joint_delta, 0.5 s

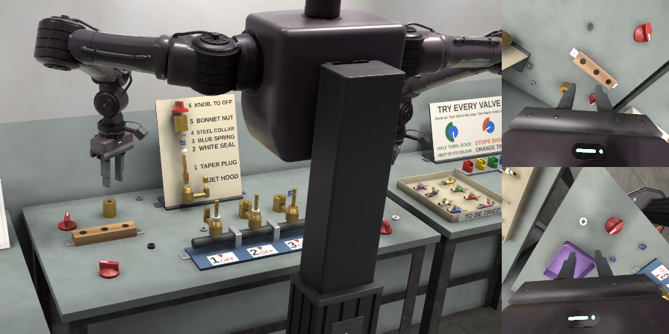R joints 90 97 -122 118 -59 -13 63, 289 -410 114, 2 3 -100, -70 72 1, 36. L joints 99 61 -122 103 -65 -1 -16, 442 326 155, 0 0 -100, -55 83 0, 37. Torso joints 846. Base. Camera -1121 741 896, 82 -42 -40, -43 -90 6

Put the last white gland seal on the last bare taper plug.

R427494438435631486421500 L500499500499500501500500 B500500500
